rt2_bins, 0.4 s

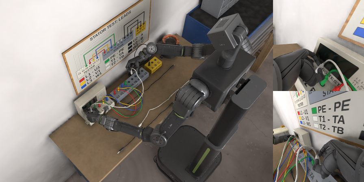R 541 125 991, -36 63 -69, 87 49 0, 2, tips 15 28 91, 15 48 92, 5 37 53, -8 36 47, -18 35 43. L 554 462 922, 76 -43 -49, -49 -87 1, 2, tips 15 -28 90, 18 -47 92, 6 -38 52, -9 -37 47, -19 -35 43. Base. Camera -181 824 2383, 37 -38 -85, -72 -70 1

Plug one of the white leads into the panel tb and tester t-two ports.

0 128 128 128 128 128 128 255 128 128 128 128 128 128 128 128 128 128 128 128 128 128 128 128 128 128 131 132 128 253 128 128 128 128 128 128 128 128 128 128 128 128 128 128 128 128 128 128
